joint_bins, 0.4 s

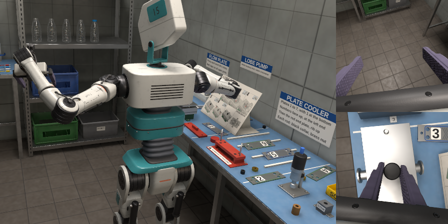R joints 36 68 -25 119 -119 94 50, 470 -392 132, 38 -10 -92, -26 -97 0, 33. L joints 97 135 -64 111 -51 83 -29, 251 522 334, 70 -27 -66, -27 -96 10, 128. Torso joints 402. Base. Camera -1377 663 833, 83 -43 -36, -43 -90 9

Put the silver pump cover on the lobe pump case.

123 129 127 128 125 122 129 0 128 128 128 128 128 128 128 255 128 128 128 128
